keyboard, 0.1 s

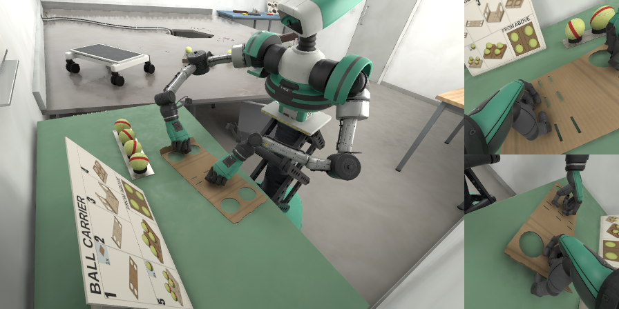R -159 609 812, -10 99 10, 68 14 -72, 24, tips 17 18 107, 17 70 106, 6 44 74, -10 40 66, -21 39 60. L 0 619 653, -19 96 18, 72 2 70, 10, tips 18 -29 102, 18 -64 104, 7 -43 72, -10 -40 65, -21 -40 58. Base. Camera 613, 6 60 80, 99 -10 0

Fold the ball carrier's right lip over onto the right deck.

R> d4 r1 s3 index 0 1 -1 L> z7
